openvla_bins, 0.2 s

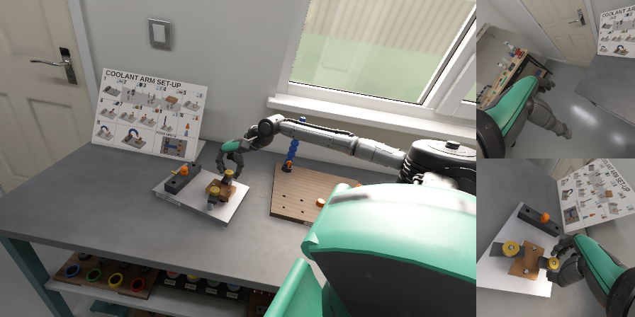R -28 43 687, -12 83 54, -82 -39 42, 33, tips 15 23 124, 24 70 125, 6 71 125, -10 40 66, -21 39 59. L -353 -164 162, -14 83 53, 79 42 -45, 96, tips 15 12 123, 21 -106 124, 4 -106 125, -13 -107 122, -28 -104 102. Base. Head -53 26. Camera 489, 14 -83 -53

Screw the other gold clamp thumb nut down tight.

128 128 128 137 72 92 88 128 128 128 128 128 128 128 128 128 128 128 128 128 128 128 128 128 128 128 128 128 255 128 128 128 128 128 128 128 128 128 128 128 128 128 128 128 128 128 128 128 128
